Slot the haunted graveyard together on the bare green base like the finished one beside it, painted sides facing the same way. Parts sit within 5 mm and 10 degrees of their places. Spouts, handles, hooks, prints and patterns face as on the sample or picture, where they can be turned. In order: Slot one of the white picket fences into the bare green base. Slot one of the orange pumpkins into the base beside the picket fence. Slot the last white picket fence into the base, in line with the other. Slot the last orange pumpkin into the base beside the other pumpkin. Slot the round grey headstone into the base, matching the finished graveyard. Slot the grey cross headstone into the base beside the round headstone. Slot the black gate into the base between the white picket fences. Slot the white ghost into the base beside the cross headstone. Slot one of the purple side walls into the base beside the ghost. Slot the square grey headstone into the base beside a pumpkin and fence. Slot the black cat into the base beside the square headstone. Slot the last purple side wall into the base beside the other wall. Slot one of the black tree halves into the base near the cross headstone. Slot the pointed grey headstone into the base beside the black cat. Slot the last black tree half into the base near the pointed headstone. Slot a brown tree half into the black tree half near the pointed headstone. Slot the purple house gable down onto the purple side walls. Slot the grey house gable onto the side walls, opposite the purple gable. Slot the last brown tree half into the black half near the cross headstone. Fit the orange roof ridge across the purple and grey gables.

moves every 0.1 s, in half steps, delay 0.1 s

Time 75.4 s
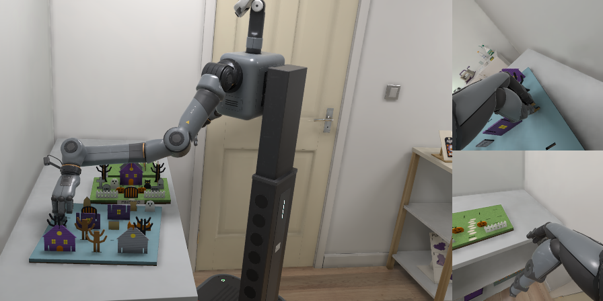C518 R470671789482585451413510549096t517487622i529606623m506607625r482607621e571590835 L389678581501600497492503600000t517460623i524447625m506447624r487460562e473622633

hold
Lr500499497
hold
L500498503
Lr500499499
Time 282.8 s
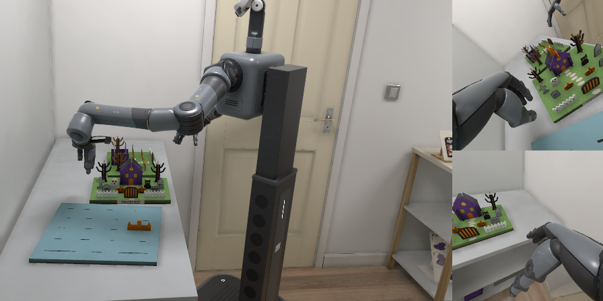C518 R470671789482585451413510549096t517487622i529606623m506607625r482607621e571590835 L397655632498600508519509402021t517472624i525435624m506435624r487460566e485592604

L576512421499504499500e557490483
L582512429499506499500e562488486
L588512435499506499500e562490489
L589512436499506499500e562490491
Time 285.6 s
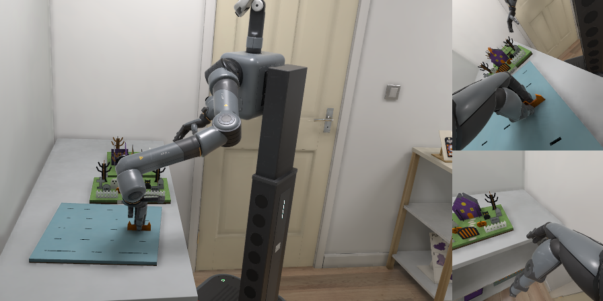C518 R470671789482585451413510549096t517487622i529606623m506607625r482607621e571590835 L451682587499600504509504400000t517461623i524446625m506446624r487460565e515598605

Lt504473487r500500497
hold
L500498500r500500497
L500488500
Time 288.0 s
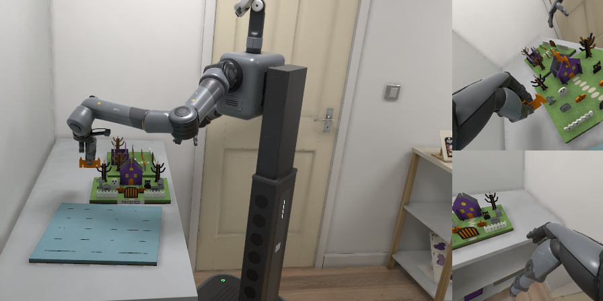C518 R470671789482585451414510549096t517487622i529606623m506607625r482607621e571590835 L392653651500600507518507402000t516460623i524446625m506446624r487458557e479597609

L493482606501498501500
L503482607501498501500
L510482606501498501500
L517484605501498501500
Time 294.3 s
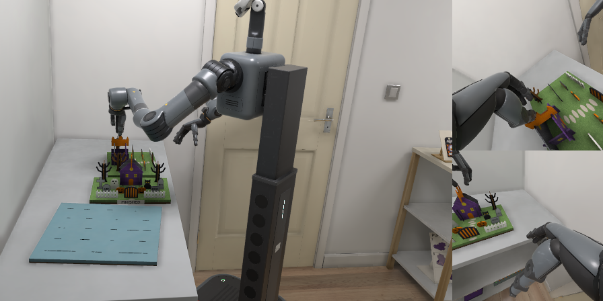C518 R470671789482585451413510549096t517487622i529606623m506607625r482607621e571590835 L399651739498600507524508403019t516471623i525434625m506435624r487460566e453610639

L500524500t501503501
L499524499
L499524499t500504502
L496504501500500500500t499505502
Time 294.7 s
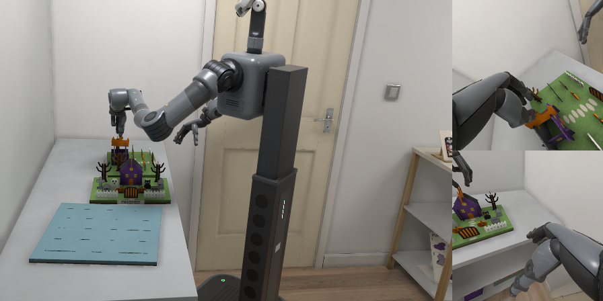C518 R470671789482585451413510549096t517487622i529606623m506607625r482607621e571590835 L400651739498600507524508403018t518470623i525434625m506435624r487460566e454610639

L497502500
L496502501501500499500t499504501
hold
hold
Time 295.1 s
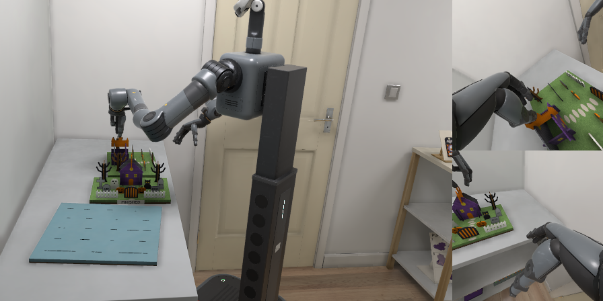C518 R469671789483585451414511549096t517487622i529606623m506607625r482607621e571590835 L399652740498600507524507403022t517473624i525434625m506435624r487460566e453610639

hold
hold
L501504499t500500499
L501506499t500499499
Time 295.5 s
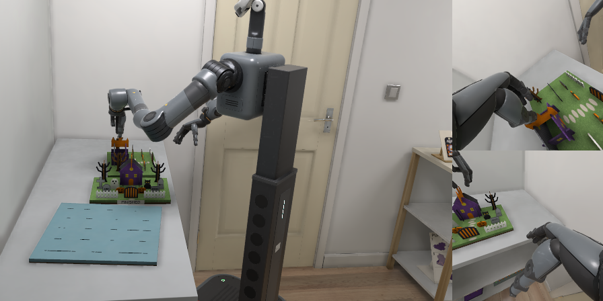C518 R470671789482585451413510549096t517487622i529606623m506607625r482607621e571590835 L399652739498600507524508403023t517474625i525434625m506435624r487460566e454610639

L501508499
L500510500t500499500
L500512500t500499500
L500512500
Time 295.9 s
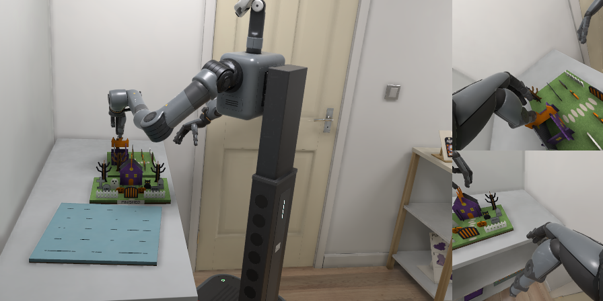C518 R470671789482585451413510549096t517487622i529606623m506607625r482607621e571590835 L399652739498600507524508403022t517473623i525434625m506435624r487460566e454611639

L500510500
L500512500
L500514500
hold
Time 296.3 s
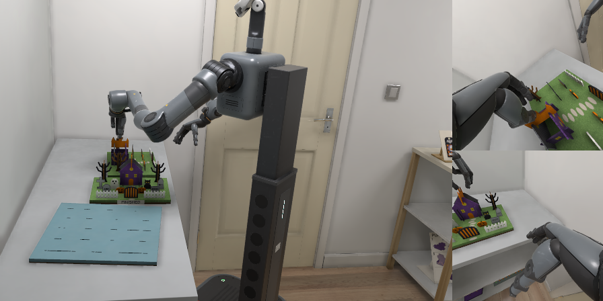C518 R470671789482585451413510549096t517487622i529606623m506607625r482607621e571590835 L399653739498600507524508403021t516472623i525434625m506435624r487460566e454611639

L499504501
hold
L500500500
Lt501498500
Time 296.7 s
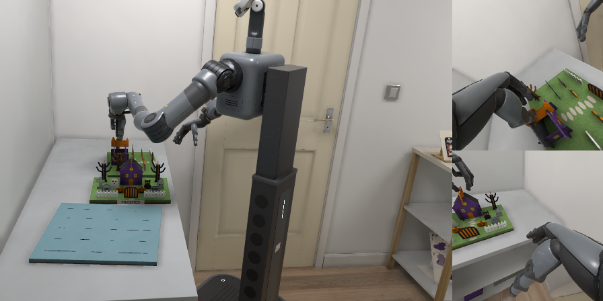C518 R470671789482585451413511549096t517487622i529606623m506607625r482607621e571590835 L399655739498600507524507403022t517473624i525434625m506435624r487460566e454611639

hold
hold
L500492500
L503484500
L501480501t500499500
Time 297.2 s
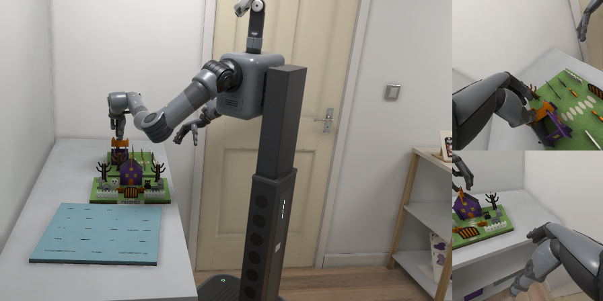C518 R470671789482585451413510549096t517487622i529606623m506607625r482607621e571590835 L399655739499600507524508403021t517472624i525434625m506435624r487460566e454611639

L500480506
L497486514t499500500
L494496523
L494504523t500501500
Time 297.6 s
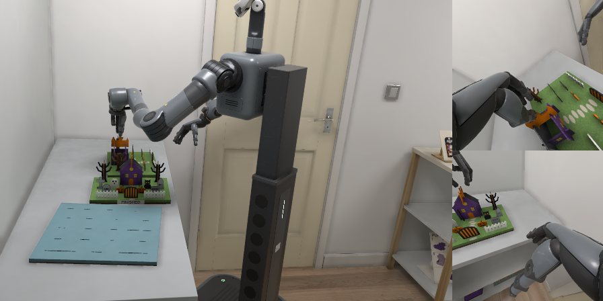C518 R470671789482585451413510549096t517487622i529606623m506607625r482607621e571590835 L399651740498600507524508403020t517471624i525434625m506435624r487460566e453610639

L496510518t500501500
L497512511
L499514501
L500510494
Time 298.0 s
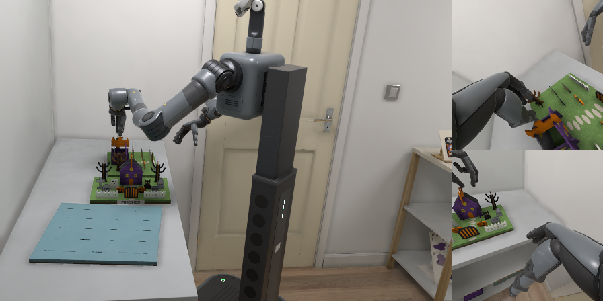C518 R470671789482585451414510549096t517487622i529606623m506607625r482607621e571590835 L398652745499600507524507403021t517472624i525434625m506435624r487460566e452611643

L503504492
L503500492
L503500494
L506496497
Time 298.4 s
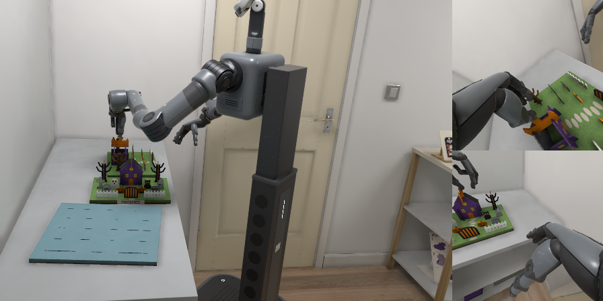C518 R470671789482585451413510549096t517487622i529606623m506607625r482607621e571590835 L398654743498600507524508403021t517472624i525434625m506435624r487460566e453612642

L510492501
L516490501
L518494499
L518502493
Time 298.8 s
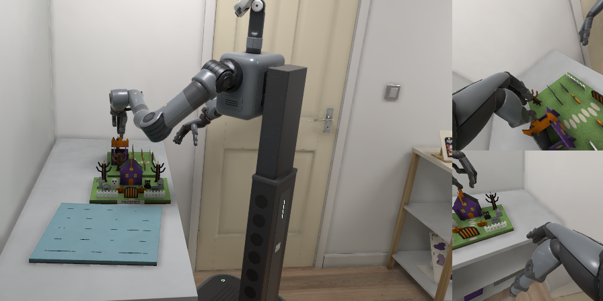C518 R470671789482585451413510549096t517487622i529606623m506607625r482607621e571590835 L400652743498600507524508403021t517472624i525434625m506435624r487460566e453612641

L517508489
L510506490
hold
hold
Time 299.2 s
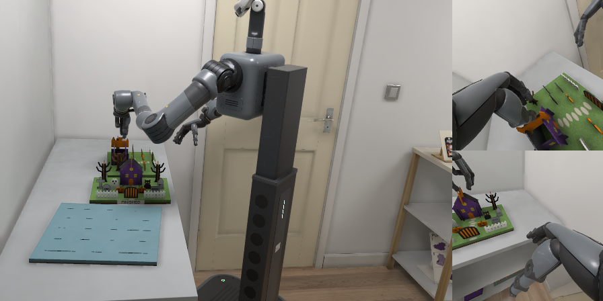C518 R470671789482585451413510549096t517487622i529606623m506607625r482607621e571590835 L404653741498600507524508403021t517472624i525434625m506435624r487460566e455612639

hold
hold
hold
L500504500
L499510501
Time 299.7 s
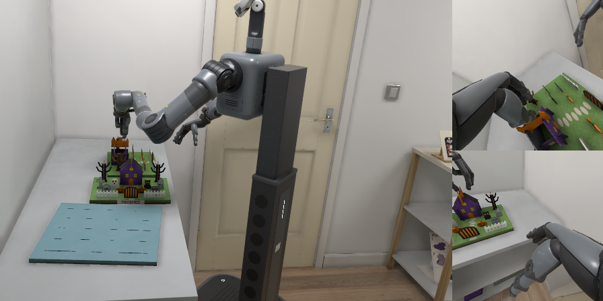C518 R470671789482585451413510549096t517487622i529606623m506607625r482607621e571590835 L404653741498600507524508403021t517472624i525434625m506435624r487460566e455612639

L499512501
L499512501
L499512499
L499510499
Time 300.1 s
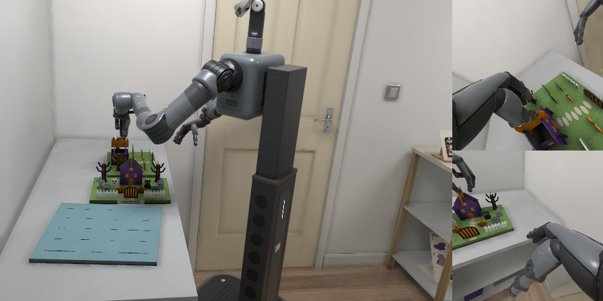C518 R470671789482585451413510549096t517487622i529606623m506607625r482607621e571590835 L403656742498600507524508403021t517472624i525434625m506435624r487460566e455613639

L500512500
L500512500
L499514499
L499516499
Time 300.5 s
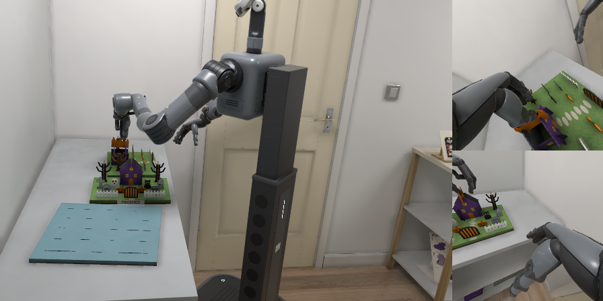C518 R470671789482585451413510549096t517487622i529606623m506607625r482607621e571590835 L404656742498600507524508403021t517472623i525434625m506435624r487460566e456613639

hold
hold
L500508500
L499498499
L499486499t500502501
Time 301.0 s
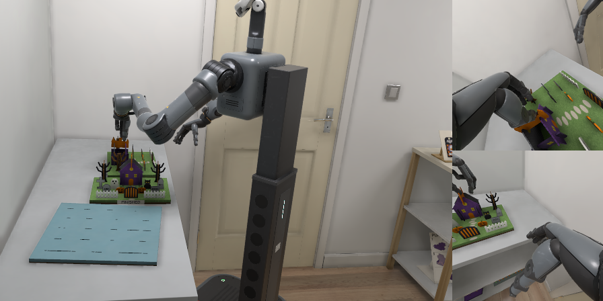C518 R470671789482585451413510549096t517487622i529606623m506607625r482607621e571590835 L404656742498600507524507403020t517471623i525434625m506435624r487460566e455613639

L499474499
L493470496t500501500
L483476494t500499500
L473488493
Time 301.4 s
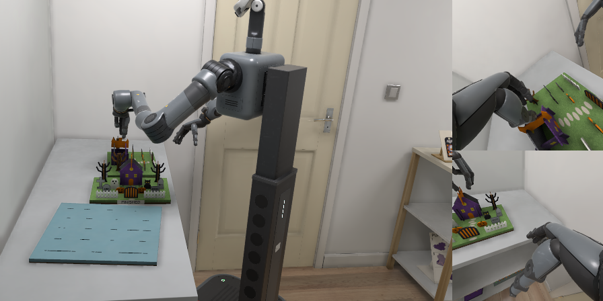C518 R470671789482585451413510549096t517487622i529606623m506607625r482607621e571590835 L403652741498600507524508403022t517473624i525434625m506435624r487460566e454611639

L469498492
L470508493
L477514494
L489518494
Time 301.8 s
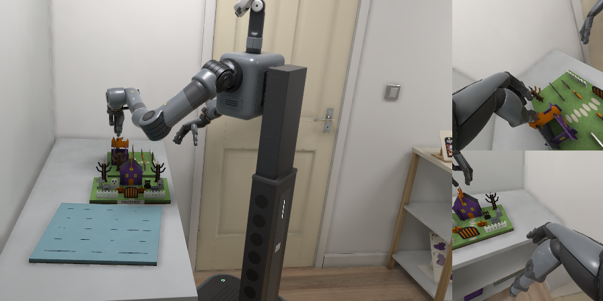C518 R470671789482585451414510549096t517487622i529606623m506607625r482607621e571590835 L396651740498600507524508403021t517472624i525434625m506435624r487460566e452610640

L496518499
L500516500
L500514500
L500512500
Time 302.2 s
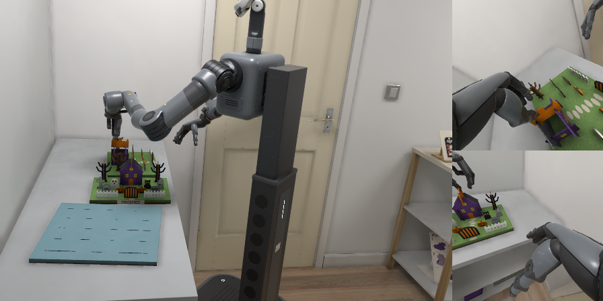C518 R470671789482585451413510549096t517487622i529606623m506607625r482607621e571590835 L395655739498600507524508403021t517472624i525434625m506435624r487460566e453611640

L500510500
L500510500
L500510500t500500499
L500510500
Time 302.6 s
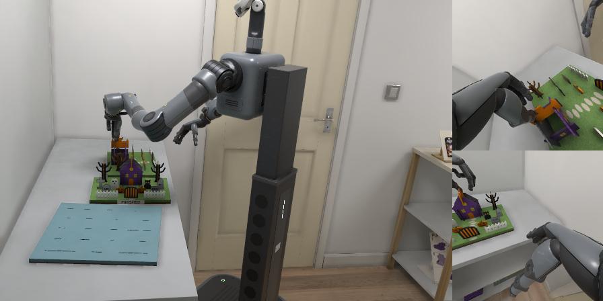C518 R470671789482585451413510549096t517487622i529606623m506607625r482607621e571590835 L395657739498600508524508403021t517472624i525434625m506435624r487460566e453611641

L500512500
Lt501500500
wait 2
L500498500t501507501i501494500m500493501
L500482500t501512501i501491500m500490501
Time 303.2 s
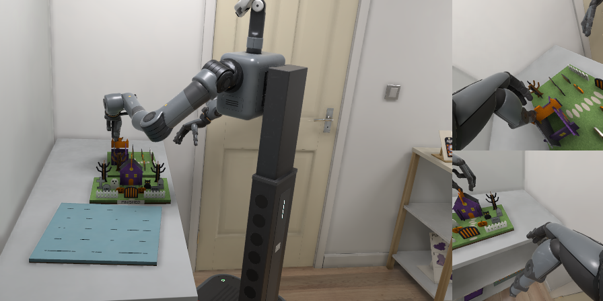C518 R470671789482585451413510549096t517487622i529606623m506607625r482607621e571590835 L395657739498600507524507403021t516472623i525434625m506435624r487460566e453611641

L500458500t501512500
L503438500t500505500m500496500
L506420497t499500500
L510410493
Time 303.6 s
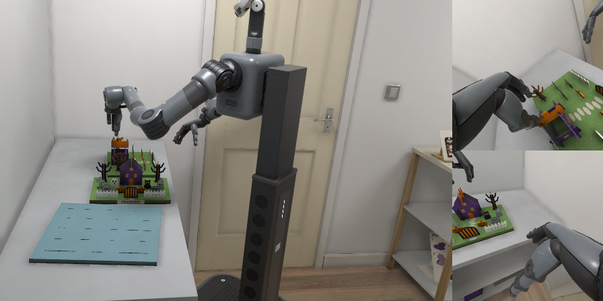C518 R470671789482585451413511549096t517487622i529606623m506607625r482607621e571590835 L395647739498600507524508403041t517483624i526425625m506425625r487460566e452609640

L523410486
L537418477
L554434466
L564450459
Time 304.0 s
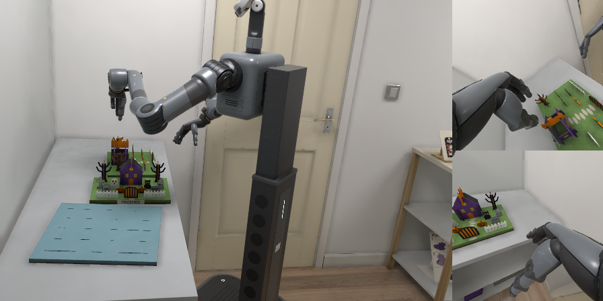C518 R470671789483585451414511549096t517487622i529606623m506607625r482607621e571590835 L401628735498600507524508403040t517482624i526425625m506425625r487460566e450603635

L564470459
L555486465
L540496474
L524500484
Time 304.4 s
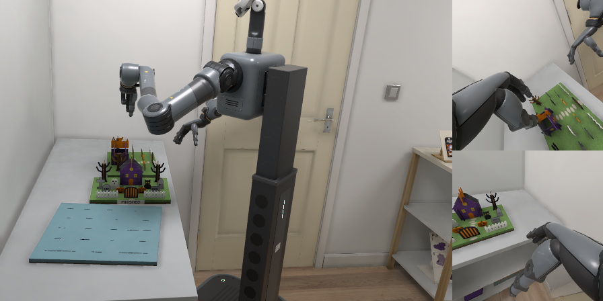C518 R470671789482585451413510549096t517487622i529606623m506607625r482607621e571590835 L413623728498600508524508403040t517482624i526425625m506425625r487460566e457599624

L511500494
hold
hold
hold
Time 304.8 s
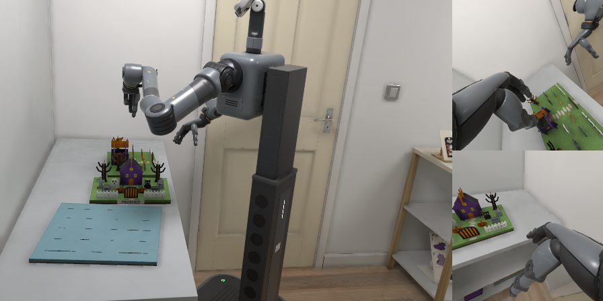C518 R470671789482585451413510549096t517487622i529606623m506607625r482607621e571590835 L416622726498600508524508403040t517482624i526425625m506425625r487460566e460599621

hold
hold
hold
hold
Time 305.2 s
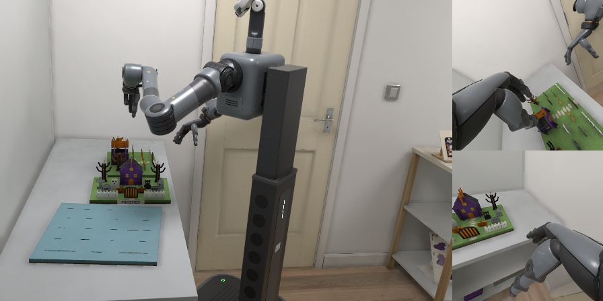C518 R470671789482585451413510549096t517487622i529606623m506607625r482607621e571590835 L416622726499600507524508403040t517482624i526425625m506425625r487460566e460599621

hold
hold
hold
hold
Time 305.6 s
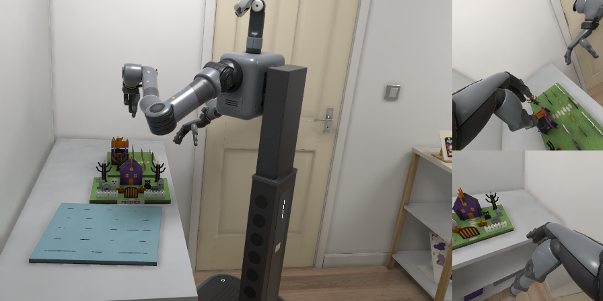C518 R470671789482585451413510549096t517487622i529606623m506607625r482607621e571590835 L416622726499600507524508403040t517482624i526425625m506425625r487460566e460599621

done
